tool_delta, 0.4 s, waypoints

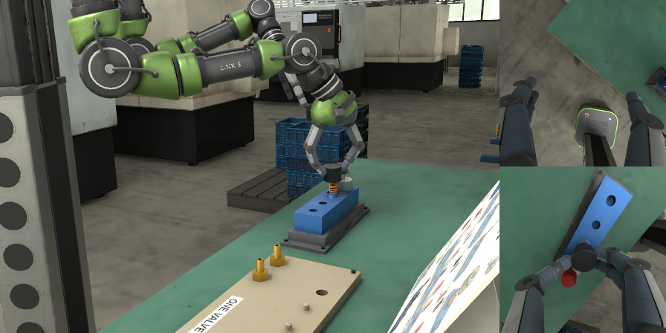R 160 272 986, 0 100 0, -100 0 -7, 29, tips 0 -23 145, 12 23 147, -12 23 147. L 122 178 1344, 37 93 7, 9 4 -100, 126, tips 0 75 145, 12 -74 147, -12 -74 147. Base. Camera 397, -1 26 97, 100 3 0

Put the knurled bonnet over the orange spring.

R500499510499501500485t500510497i500491498m500490498 L500500500 B500500500
